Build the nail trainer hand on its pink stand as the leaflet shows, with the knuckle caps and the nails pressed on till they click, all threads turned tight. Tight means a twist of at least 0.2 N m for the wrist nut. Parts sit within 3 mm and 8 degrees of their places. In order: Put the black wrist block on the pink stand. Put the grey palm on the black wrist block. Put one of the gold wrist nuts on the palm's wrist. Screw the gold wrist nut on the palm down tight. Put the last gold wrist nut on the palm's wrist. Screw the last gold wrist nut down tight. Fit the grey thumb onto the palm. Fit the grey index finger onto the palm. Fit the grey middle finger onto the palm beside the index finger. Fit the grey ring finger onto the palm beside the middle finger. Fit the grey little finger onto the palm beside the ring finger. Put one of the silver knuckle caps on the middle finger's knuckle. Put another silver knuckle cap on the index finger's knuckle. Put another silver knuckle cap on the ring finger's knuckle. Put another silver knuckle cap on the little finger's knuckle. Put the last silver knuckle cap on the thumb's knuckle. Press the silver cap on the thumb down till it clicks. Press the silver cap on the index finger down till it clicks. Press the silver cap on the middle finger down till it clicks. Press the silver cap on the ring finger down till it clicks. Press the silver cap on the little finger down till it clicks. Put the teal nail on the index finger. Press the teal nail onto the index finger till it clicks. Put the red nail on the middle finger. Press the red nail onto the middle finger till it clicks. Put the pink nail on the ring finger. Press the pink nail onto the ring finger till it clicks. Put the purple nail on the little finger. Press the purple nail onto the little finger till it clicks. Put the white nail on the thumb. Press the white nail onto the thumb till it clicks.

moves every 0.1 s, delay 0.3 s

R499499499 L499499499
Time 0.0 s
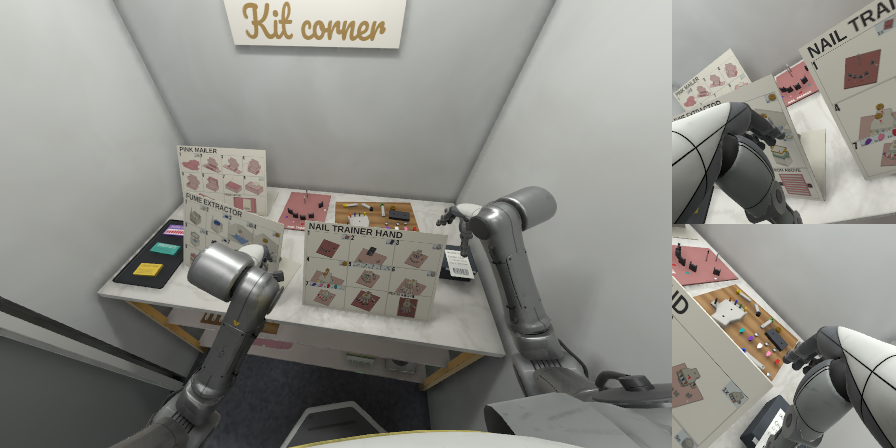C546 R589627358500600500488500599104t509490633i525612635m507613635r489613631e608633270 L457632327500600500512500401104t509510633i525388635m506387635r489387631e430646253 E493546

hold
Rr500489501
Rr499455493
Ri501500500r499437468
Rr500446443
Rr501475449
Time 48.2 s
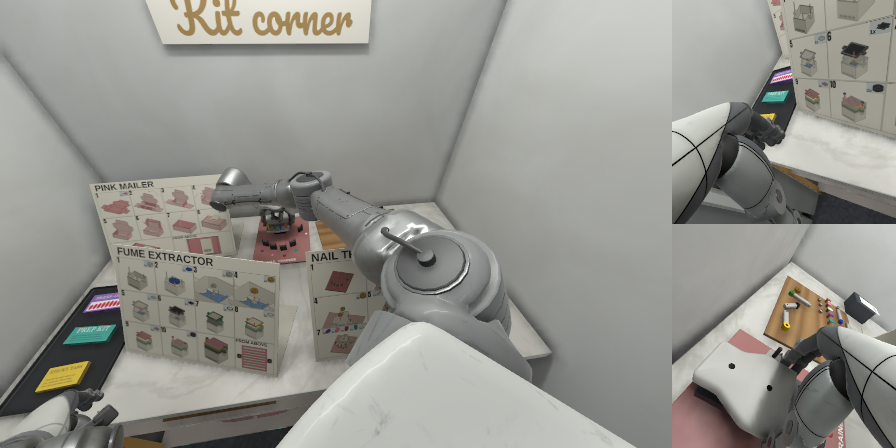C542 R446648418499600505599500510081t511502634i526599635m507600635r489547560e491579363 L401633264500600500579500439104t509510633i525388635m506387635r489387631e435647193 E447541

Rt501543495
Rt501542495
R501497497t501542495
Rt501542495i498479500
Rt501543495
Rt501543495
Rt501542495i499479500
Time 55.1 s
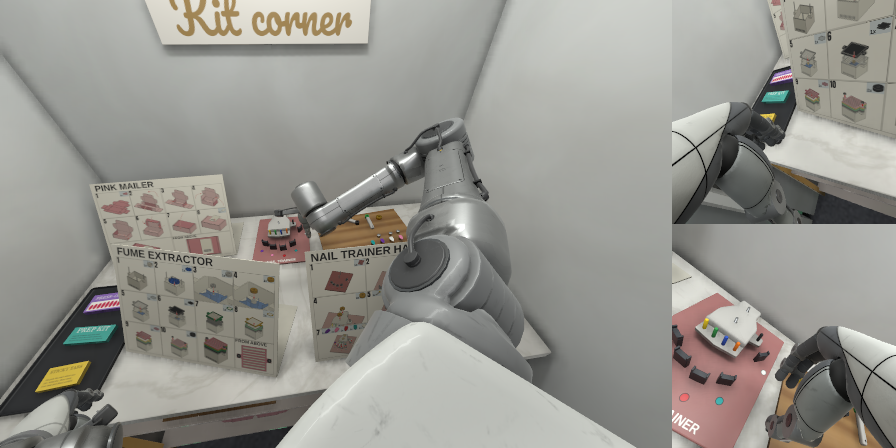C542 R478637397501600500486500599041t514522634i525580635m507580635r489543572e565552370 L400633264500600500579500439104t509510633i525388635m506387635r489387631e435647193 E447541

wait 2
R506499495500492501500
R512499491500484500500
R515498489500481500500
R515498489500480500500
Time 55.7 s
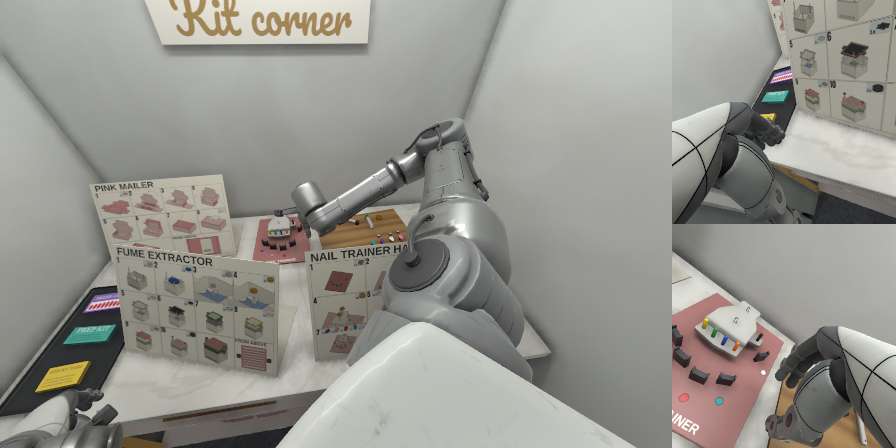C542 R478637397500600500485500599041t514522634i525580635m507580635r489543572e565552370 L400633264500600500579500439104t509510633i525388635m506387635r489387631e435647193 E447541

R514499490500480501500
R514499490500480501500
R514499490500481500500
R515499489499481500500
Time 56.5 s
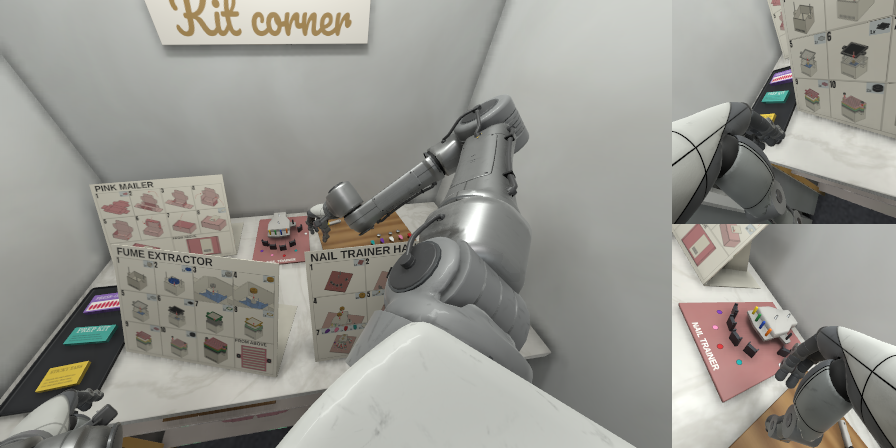C542 R490638389501600501435500576041t514522634i525580635m507580635r489543572e580540362 L400633264500600500579500439104t509510633i525388635m506387635r489387631e434647193 E447541

R514500490499480500500
R514501490499480500500
R515501490499481500500
R514501490500481500500
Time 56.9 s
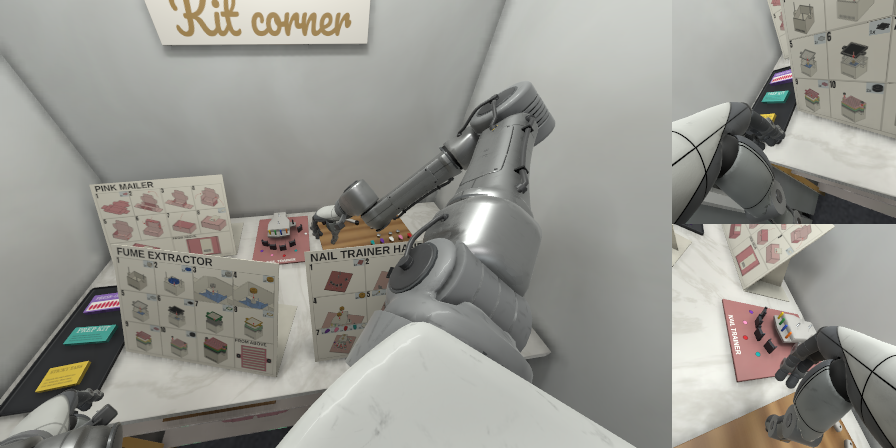C542 R495638386500600501416500554041t514522634i525580635m507580635r489543572e585534358 L400633264500600500579500439104t509510633i525388635m506387635r489387631e434647193 E447541

R512502491500483500500
R511503492499486500500
R511502493499487500500
R512503492500485500500
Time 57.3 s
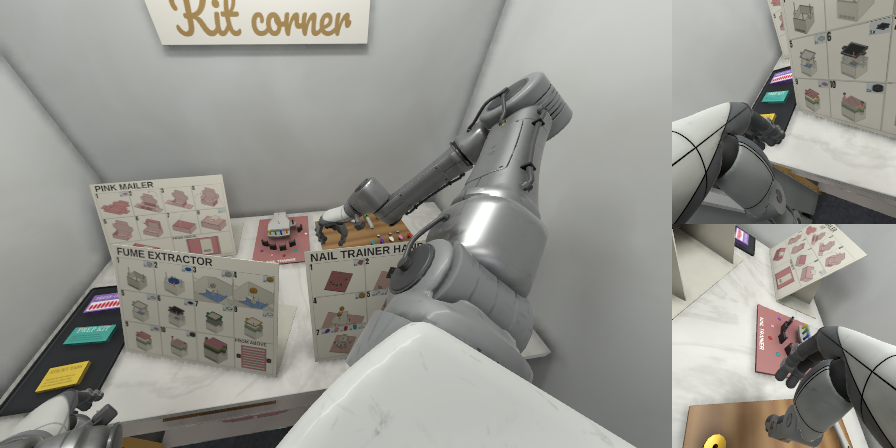C542 R501639382501600501404500529041t514522634i525580635m507580635r489543572e587531355 L400633264500600500579500439104t509510633i525388635m506387635r489387631e434647193 E447541

R513505491500483501500
R514507490500481501500e504508500
R513509490500481500500
R514512490499479499500
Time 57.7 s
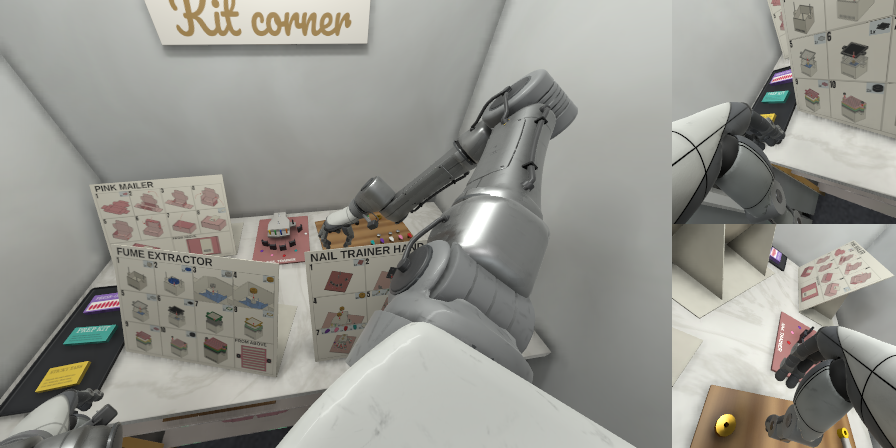C542 R505640379501600501400501508041t514522634i525580635m507580635r489543572e588530355 L400633264500600500579500439104t509510633i525388635m506387635r489387631e434647193 E447541

R511512493499480499500
R506512495500481500500
R504513496500483500500
R502508498499489499500
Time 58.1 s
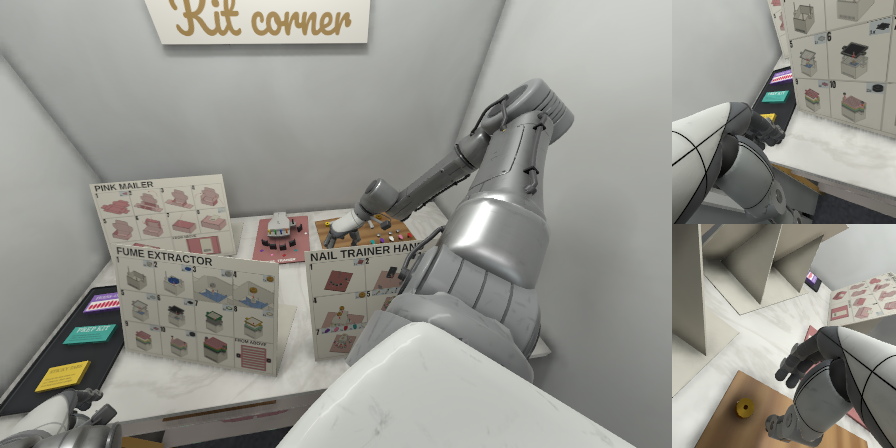C542 R510644376500600501402500480041t514522634i525580635m507580635r489543572e588533355 L400633264500600500579500439104t509510633i525388635m506387635r489387631e434647193 E447541

hold
R500499499500499500500
hold
hold
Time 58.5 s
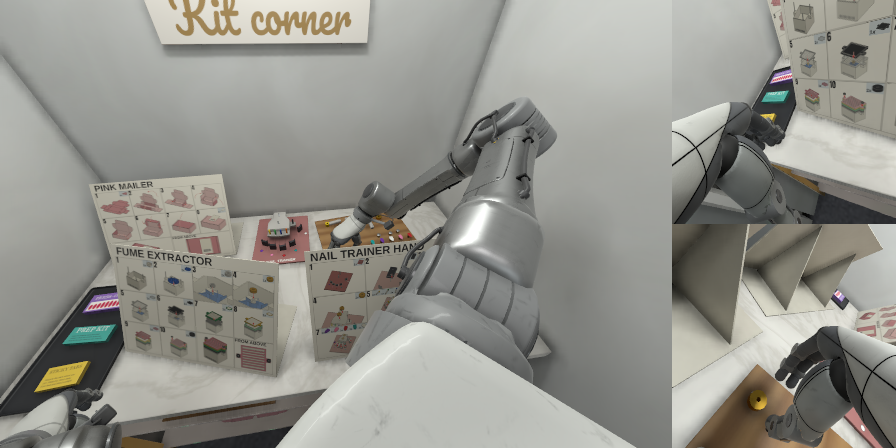C542 R511649376500600500408500461041t514522634i525579635m507580635r489543572e588540357 L400633264500600500579500439104t509510633i525388635m506387635r489387631e434647193 E447541

R501503495
R501507492
R501512491500501500500
R501516492
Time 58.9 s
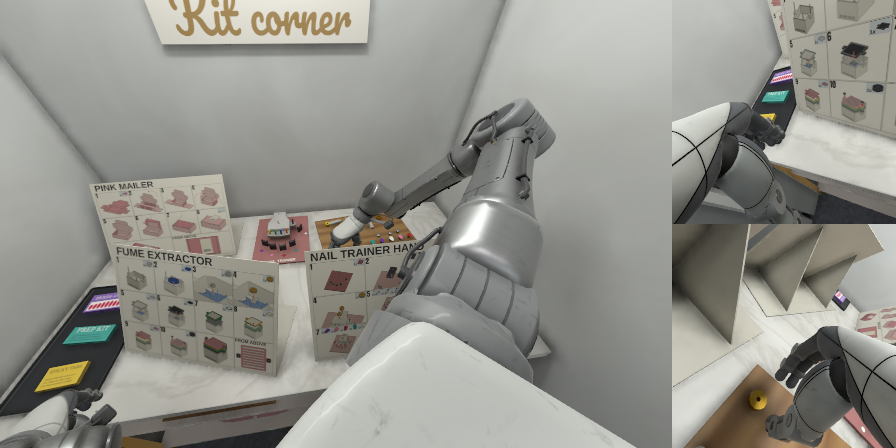C542 R511649375500600500408500460041t514522634i525579635m507580635r489543572e588541357 L400633264500600500579500439104t509510633i525388635m506387635r489387631e434647193 E447541

R501517494
R500516497
R500512499
R500508499
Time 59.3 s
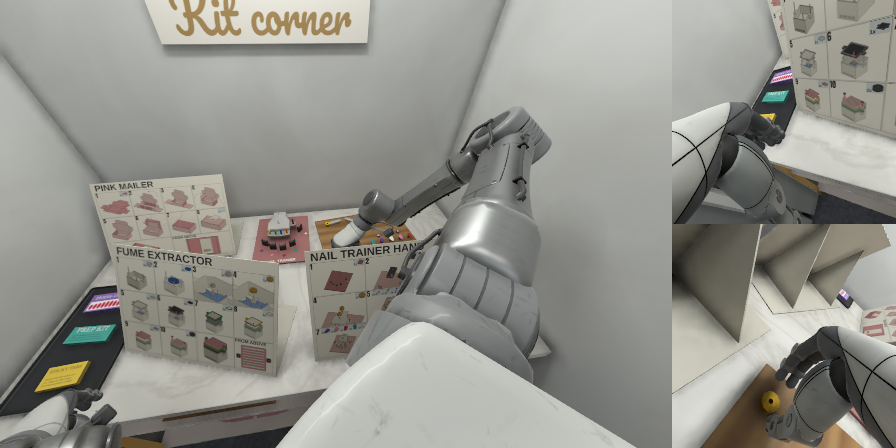C542 R511655372500600500408500461041t514522634i525579635m507580635r489543572e588544358 L400633264500600500579500439104t509510633i525388635m506387635r489387631e434647193 E447541

R501504499
hold
hold
Rt500503500i500497500m500496500
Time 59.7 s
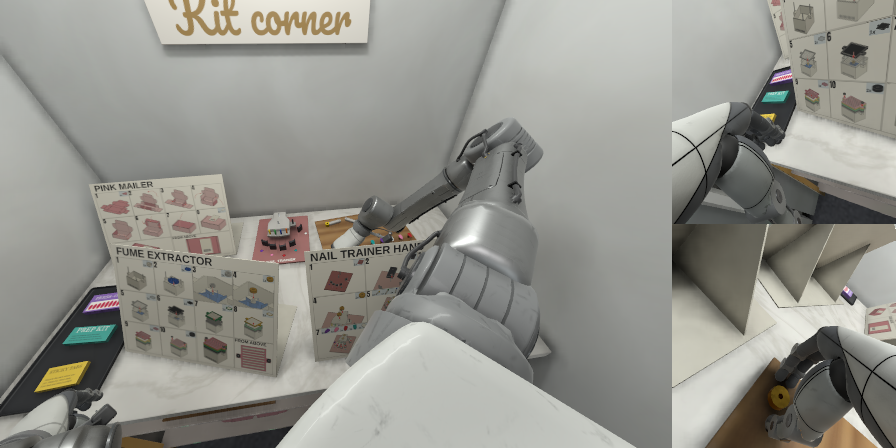C542 R511660372500600500408500461041t514522634i525579635m507580635r489543572e588549358 L400633264500600500579500439104t509510633i525388635m506387635r489387631e434647193 E447541

Rt501504500i500495500m500495500
Rt501504500m500495500
Rt501504500i500495500m500495500
Ri500495500m500495500
Rt501503500i500495500m500495500
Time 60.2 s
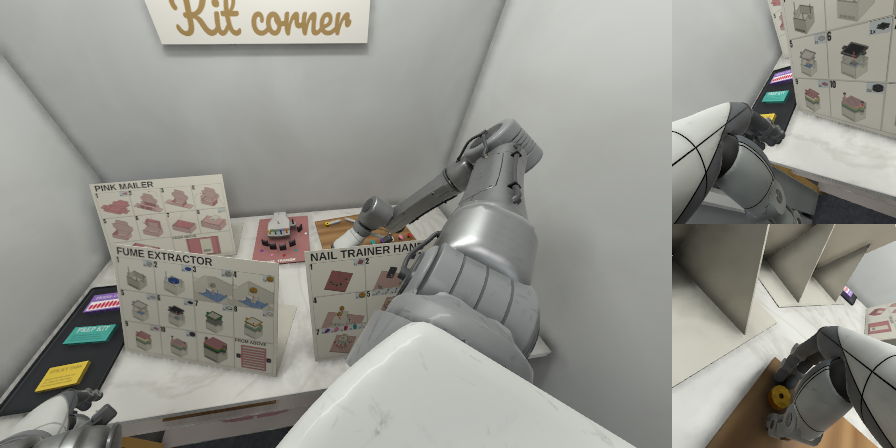C542 R511660372500600500408500461037t514524634i526578635m507577635r489543572e588550358 L400633264500600500579500439104t509510633i525388635m506387635r489387631e434647193 E447541

Rt500503500i500494500m500495500
Rt501503500i500494500m500495500
Rt501503501i500494500m500495500
Rt500501500i500493499m500499499
